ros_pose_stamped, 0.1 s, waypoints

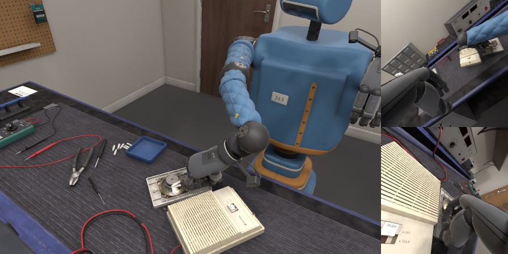R 671 -96 23, -20 -18 -96, 57 -82 4, 0, tips 17 38 108, 25 54 109, 6 44 66, -13 42 59. L 439 203 229, 0 0 -100, -100 0 0, 22, tips 17 -27 124, 25 -66 125, 6 -66 125, -14 -67 121. Camera 1105 159 548, -69 -46 -55, -55 83 0
right_pose: {position: {x: 0.6710, y: -0.0956, z: 0.0229}, orientation: {x: 0.946, y: 0.294, z: -0.126, w: 0.058}}
right_gripper: {position: 0.0000}
right_thumb: {thumb_x: 0.0172, thumb_y: 0.0381, thumb_z: 0.1077}
right_index: {index_x: 0.0246, index_y: 0.0540, index_z: 0.1085}
right_middle: {middle_x: 0.0056, middle_y: 0.0440, middle_z: 0.0656}
right_ring: {ring_x: -0.0135, ring_y: 0.0424, ring_z: 0.0585}
left_pose: {position: {x: 0.4387, y: 0.2031, z: 0.2294}, orientation: {x: 0.708, y: -0.706, z: 0.002, w: 0.001}}
left_gripper: {position: 0.0224}
left_thumb: {thumb_x: 0.0167, thumb_y: -0.0273, thumb_z: 0.1237}
left_index: {index_x: 0.0253, index_y: -0.0661, index_z: 0.1247}
left_middle: {middle_x: 0.0056, middle_y: -0.0663, middle_z: 0.1249}
left_ring: {ring_x: -0.0144, ring_y: -0.0669, ring_z: 0.1211}

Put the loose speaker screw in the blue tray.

right_pose: {position: {x: 0.6472, y: -0.0896, z: 0.0361}, orientation: {x: 0.952, y: 0.292, z: -0.087, w: 0.037}}
right_thumb: {thumb_x: 0.0182, thumb_y: 0.0406, thumb_z: 0.1063}
right_index: {index_x: 0.0246, index_y: 0.0513, index_z: 0.1072}
right_middle: {middle_x: 0.0056, middle_y: 0.0440, middle_z: 0.0655}
right_ring: {ring_x: -0.0134, ring_y: 0.0425, ring_z: 0.0584}
left_pose: {position: {x: 0.4391, y: 0.2020, z: 0.2301}, orientation: {x: 0.708, y: -0.706, z: 0.002, w: 0.000}}
left_gripper: {position: 0.0223}
left_thumb: {thumb_x: 0.0170, thumb_y: -0.0273, thumb_z: 0.1242}
left_index: {index_x: 0.0250, index_y: -0.0663, index_z: 0.1247}
left_middle: {middle_x: 0.0056, middle_y: -0.0664, middle_z: 0.1249}
left_ring: {ring_x: -0.0148, ring_y: -0.0671, ring_z: 0.1211}
